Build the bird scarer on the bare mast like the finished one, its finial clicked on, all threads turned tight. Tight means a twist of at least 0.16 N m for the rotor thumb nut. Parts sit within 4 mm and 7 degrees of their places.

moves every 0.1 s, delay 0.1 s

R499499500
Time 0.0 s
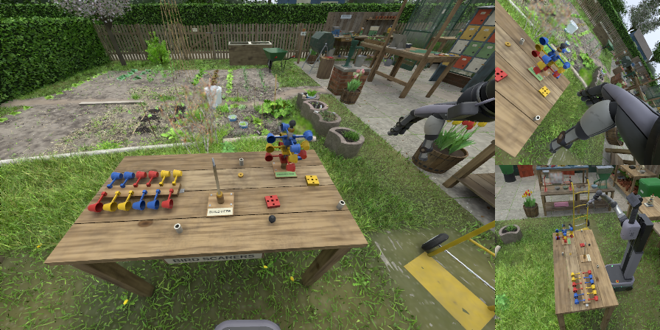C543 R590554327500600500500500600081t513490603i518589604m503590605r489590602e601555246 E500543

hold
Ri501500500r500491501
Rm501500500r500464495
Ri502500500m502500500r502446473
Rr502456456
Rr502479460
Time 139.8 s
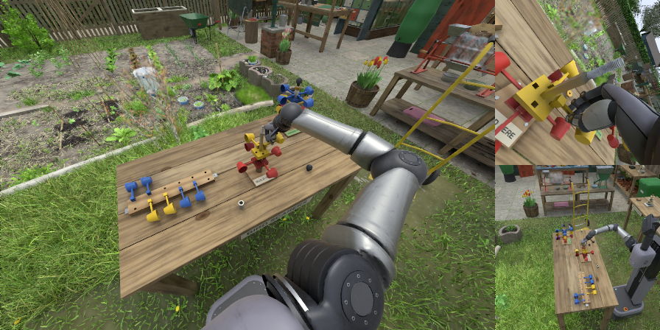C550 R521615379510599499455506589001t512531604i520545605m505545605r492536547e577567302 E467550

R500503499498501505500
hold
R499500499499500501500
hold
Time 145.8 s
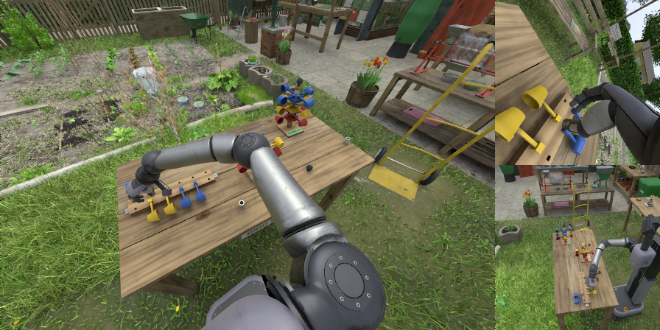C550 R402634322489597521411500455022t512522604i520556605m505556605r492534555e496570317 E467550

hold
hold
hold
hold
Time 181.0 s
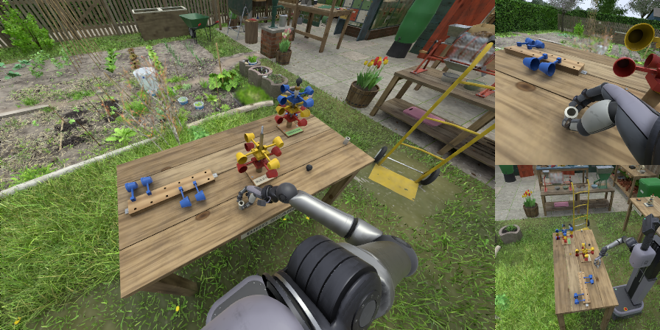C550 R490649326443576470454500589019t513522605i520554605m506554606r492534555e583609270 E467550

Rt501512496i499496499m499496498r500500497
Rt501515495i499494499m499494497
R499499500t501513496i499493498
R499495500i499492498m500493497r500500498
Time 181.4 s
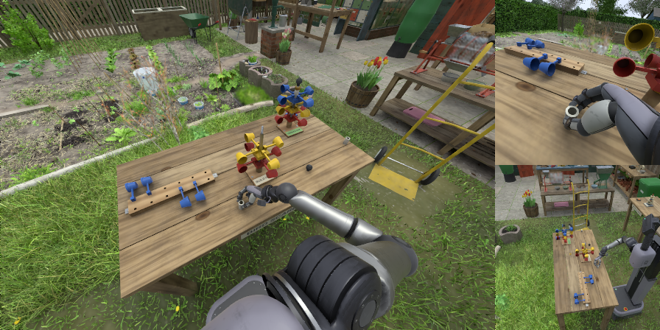C550 R490649326443576470454500589017t513525604i520554605m505554605r492534553e583609270 E467550

R499489500r500500498e501499499
R499479500r500500498e502497500
R499472500r500500498e503495501
R499472500
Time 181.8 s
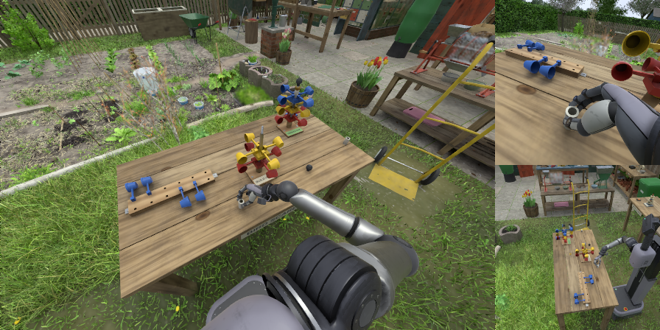C550 R490644326443576470454500589016t513525604i520554605m505554605r492534550e583608270 E467550

R499476500r500500498
R499484499
hold
Rt500512497r500501499
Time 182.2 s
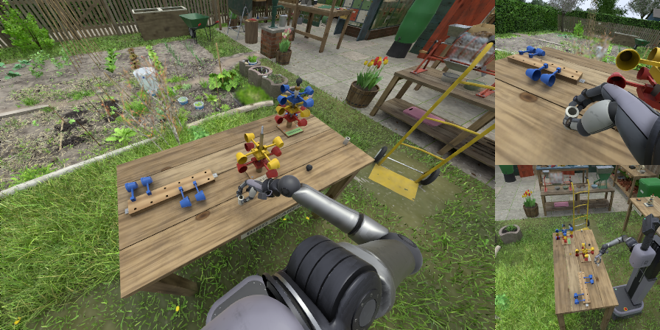C550 R490638326443576470454500589016t513525604i520554605m505554605r492534549e584606271 E467550

hold
hold
R500491501
R501480503501500500500t501513496i499494498m500494498r500501499
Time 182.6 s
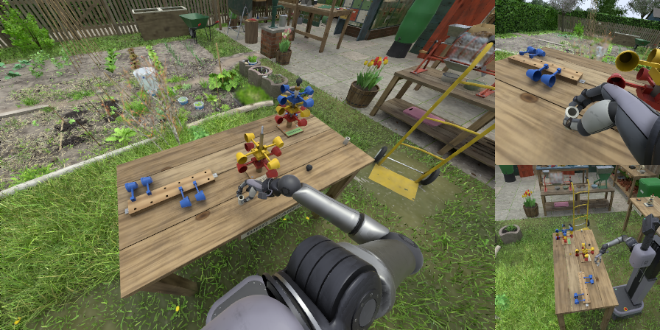C550 R490638326443576470454500589017t512524604i520553605m505554605r492535548e584606271 E467550

R504463512502499500500e502492510
R508449523503498500500e501488517
R515438534503497500500e501485523
R522433540503497500500e499483526
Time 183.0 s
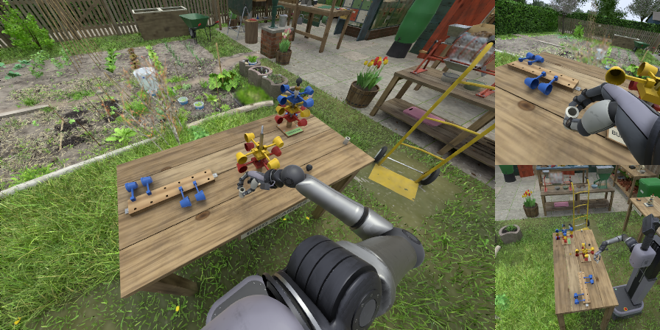C550 R493624332443577471452498588017t512525604i520553605m505554605r492536547e585603275 E467550

R533433541502499500500
R543436540501501499500
R552442539500504498500e505476513
R555447541499505497500
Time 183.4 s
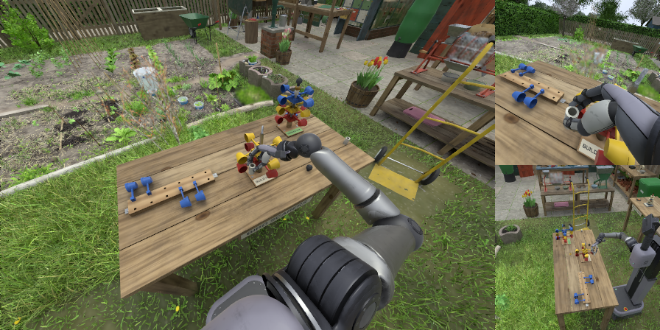C550 R507603346444578473453498588017t512525604i520553605m505554605r492536547e585597281 E467550

R550449548499505497500
R540449556e498451530
R527448562501501499500e492438537
R515450563503500499500
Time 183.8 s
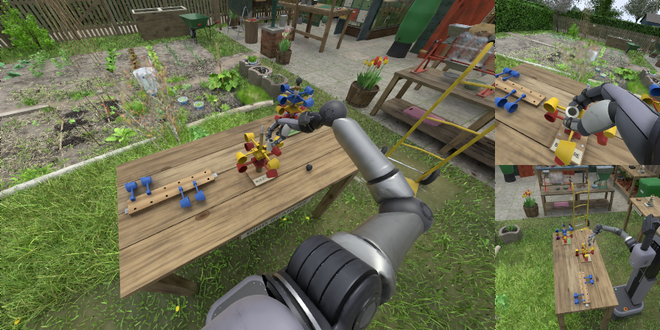C550 R519589361445579474456499590017t512525604i520553605m505554605r492536547e585583290 E467550

R505457555504499500500
R496466542
R489480524
R484491509502500500500
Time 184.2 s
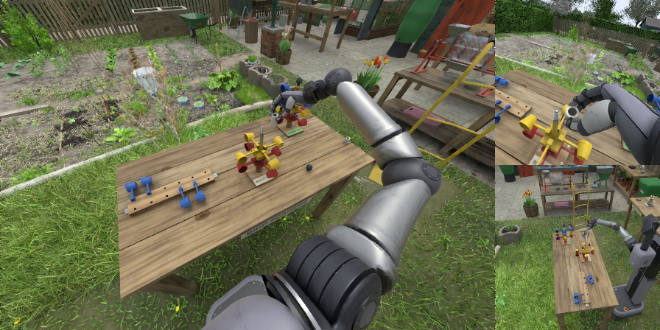C550 R520578375445580475455497589017t512525604i520553605m505554605r492536547e580566299 E467550

R487498500
R491500497
R496500498
hold
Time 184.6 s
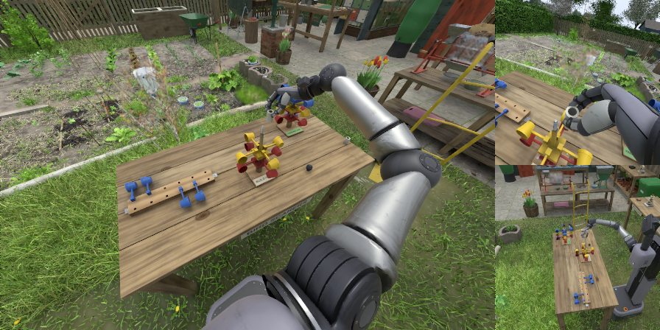C550 R517577376445580476455496589017t512525604i520553605m505554605r492536547e579564300 E467550

hold
R493500495499500499500
R487500492499499499500
R482502489498499498500
R482505490
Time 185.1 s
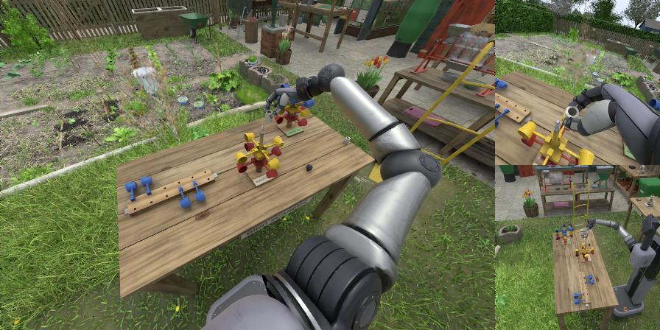C550 R514578374446580475454497589017t512525604i520553605m505554605r492536547e579564300 E467550

R486508492
R492512495499499499500
R496517497
R498521499
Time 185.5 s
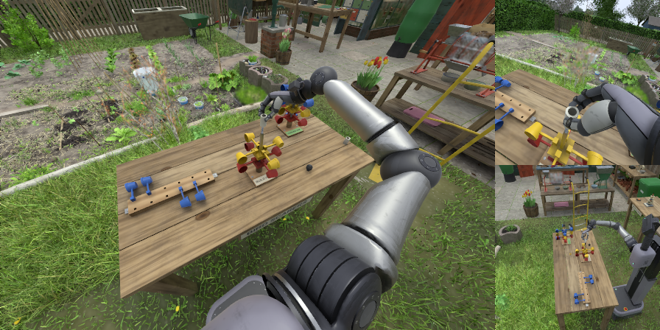C550 R511580372447581474454499589017t512525604i520553605m505554605r492536547e579565300 E467550

R499522499500500500500
R499522499
R499519499
R499516499
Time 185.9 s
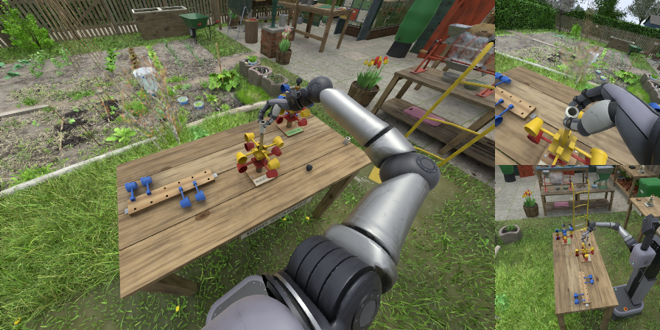C550 R511587372447581473453499588017t512525604i520553605m505554605r492536547e580567299 E467550

R499511499
hold
hold
hold
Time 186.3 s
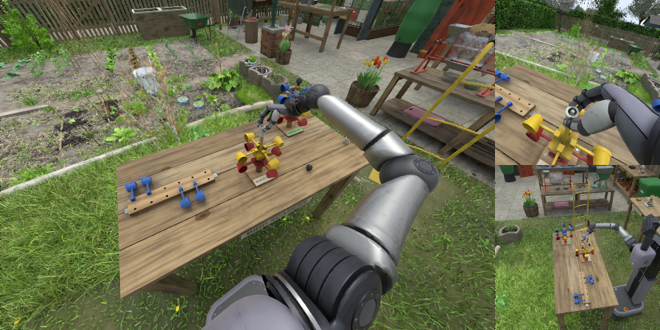C550 R510591372447581473453499589017t512525604i520553605m505554605r492536547e580568299 E467550

hold
R500508499
R500518499
R500535499t502513497i499493498
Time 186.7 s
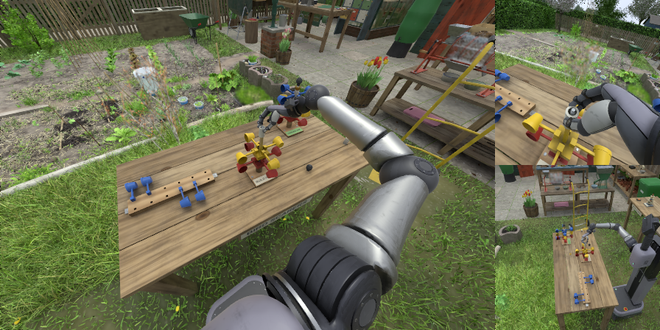C550 R511593372447581473454499589017t512525604i520553605m505554605r492536547e580568299 E467550

R499546500
R499547500
R499540499
R500530499
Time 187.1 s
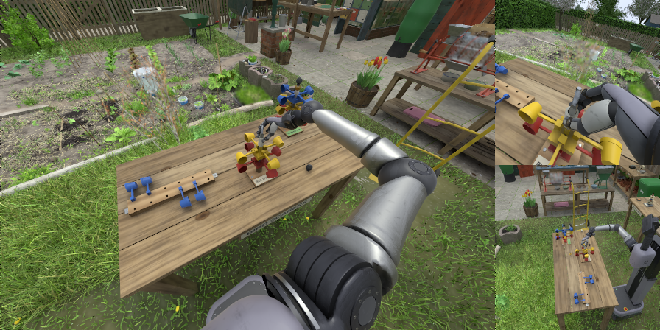C550 R510607372447581473453499588017t513525605i520553605m505554605r492536547e580570298 E467550

R500521499t501510497i499494498m500495498
R500512499t500503499i500498499m500498499
Rt500499500i500501500m500501500
Rt500498500i500503500m500502500
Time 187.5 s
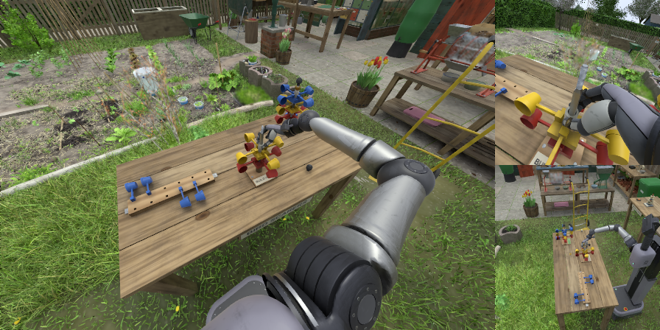C550 R511612372447581473453499588018t513523605i520554605m505555605r492536547e580570298 E467550

Rt500497500i500504500m500504500
Rt500496500i500504500m500504500
Rt500491500i500509500m500509500r500499504
Rm500507500r500498505
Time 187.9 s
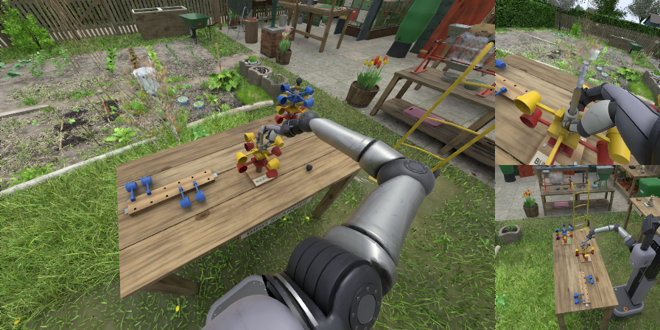C550 R511612372447581473453499589028t512519605i520559605m505560605r492535548e580570298 E467550

Rr500498506
Rr500499505
hold
hold
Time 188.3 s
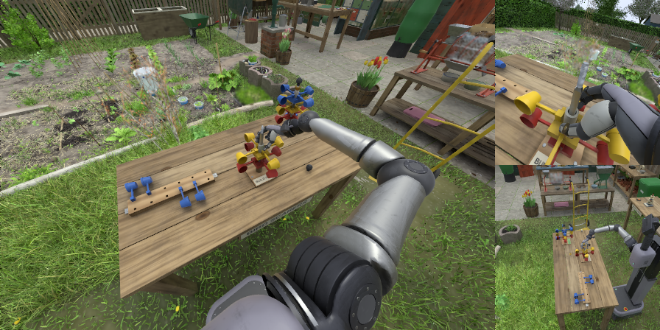C550 R511612372447581473453499589039t512513605i520565605m505565605r492533555e580570298 E467550

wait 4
R499499499
hold
hold
R504491501
R510483505
R521472510500500501500
R529465514
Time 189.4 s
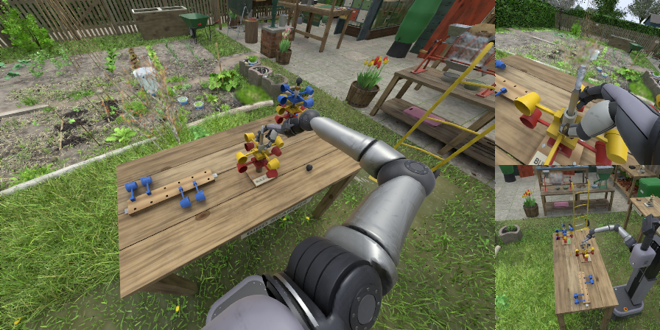C550 R512609373447581473454499589039t512513605i520565605m505565605r492534555e580570298 E467550

R531465515
R527470513
R517480509
hold
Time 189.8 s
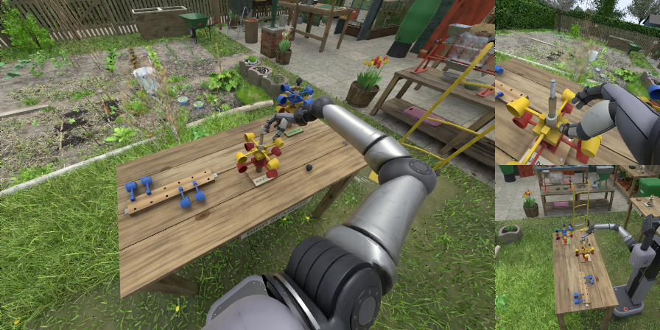C550 R521600378446580473454499589039t512513605i520565605m505565605r492534555e580568299 E467550

hold
hold
R500499499
hold
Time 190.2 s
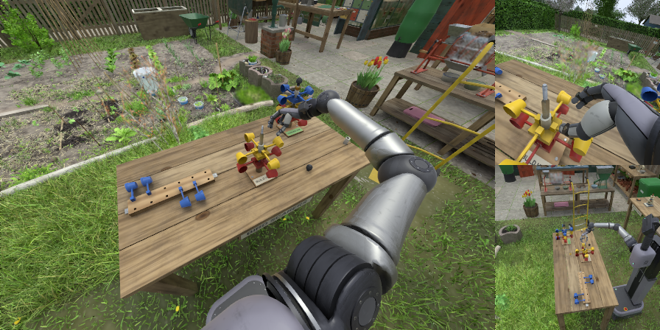C550 R523598379447580473453499588039t512513605i520565605m505565605r492534555e579568299 E467550

hold
B500497500
B499492500
B498486500
B497480500
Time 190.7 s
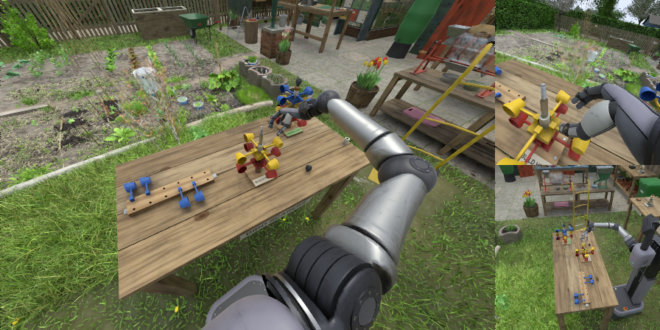C550 R523598379447580473453499589039t512513605i520565605m505565605r492534555e580568299 E467550

B496474500
B496469501
B495464501
B494459501
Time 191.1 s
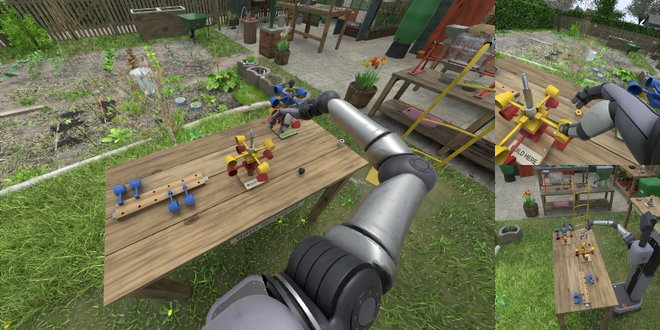C550 R523598379447580473453499588039t512513605i520565605m505565605r492534555e580568299 E467550

B493454500
B493450500
B493445501
B492441501
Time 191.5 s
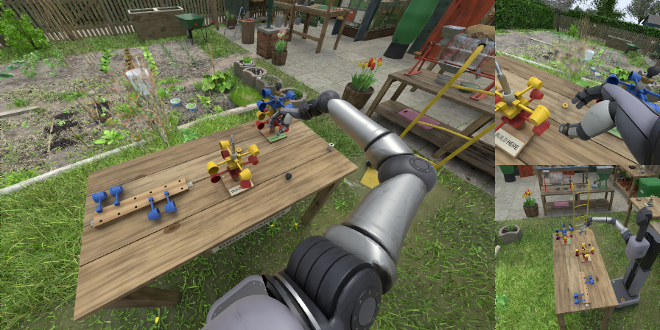C550 R523598379447580473453499588039t512513605i520565605m505565605r492534555e577568298 E467550

B491437501
B491435501
B491432501
B490430501
